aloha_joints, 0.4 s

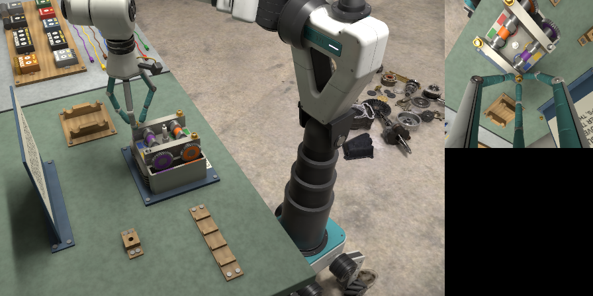R joints 103 55 -86 105 -82 99 -133, 480 -208 135, 0 0 -100, 100 7 0, 21, tips 0 -17 199, 15 8 200, -15 8 199. Torso joints 319. Camera 760 571 777, -42 -60 -68, -82 57 0
[1.789, 0.955, -1.508, 1.835, -1.438, 1.732, -2.316, 0.12, 0.000, -0.017, 0.199, 0.015, 0.008, 0.200, -0.015, 0.008, 0.199, 0.319]

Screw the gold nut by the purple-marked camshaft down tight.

[1.784, 0.953, -1.510, 1.833, -1.439, 1.729, -2.332, 0.11, 0.000, -0.015, 0.199, 0.012, 0.007, 0.200, -0.013, 0.007, 0.199, 0.320]
